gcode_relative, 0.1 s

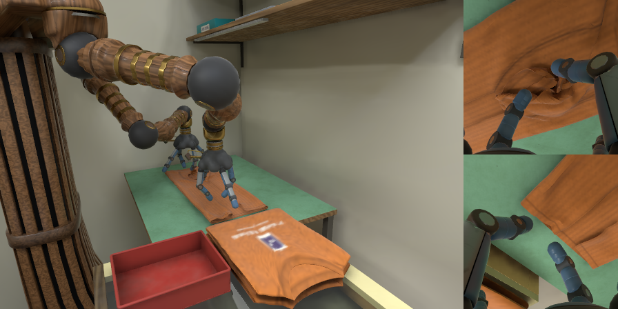R 467 -252 928, 0 -1 -100, 100 3 0, 36, tips 0 -28 179, 146 0 157, 0 28 179, -146 0 157. L 509 253 888, 0 0 -100, -34 94 0, 45, tips 0 32 179, 146 0 157, 0 -32 179, -146 0 158. Base. Camera 88 -1196 1377, 41 87 -28, 90 -43 -3

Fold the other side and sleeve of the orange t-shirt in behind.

T2 G91 G1 X0.7 Y-1.2 Z-3.3 A0.0 B0.0 C0.9 S45.3
